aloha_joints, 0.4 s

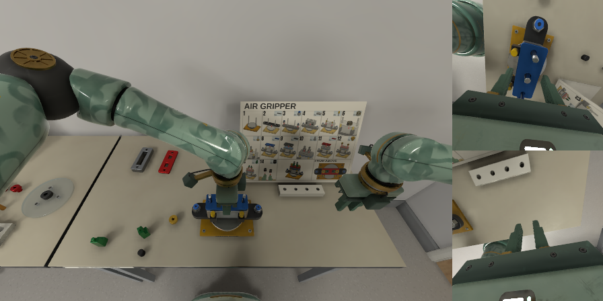R joints 88 75 -102 130 104 -92 83, 339 -321 142, 0 0 -100, 1 -100 0, 23. L joints 103 7 -117 106 111 -74 28, 363 -2 129, 1 0 -100, 100 0 1, 58. Torso joints 379. Base. Head 0 48. Camera 131 0 594, 67 0 -74, 0 -100 0
[1.800, 0.127, -2.045, 1.858, 1.934, -1.294, 0.488, 0.53, 1.544, 1.315, -1.775, 2.261, 1.819, -1.608, 1.447, 0.20, 0.379, 0.000, 0.000, 0.000, -0.001, 0.837]

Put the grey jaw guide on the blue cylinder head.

[1.928, 0.228, -2.006, 1.951, 2.060, -1.341, 0.507, 0.53, 1.545, 1.313, -1.775, 2.262, 1.819, -1.609, 1.450, 0.20, 0.379, 0.000, 0.000, 0.000, -0.001, 0.837]
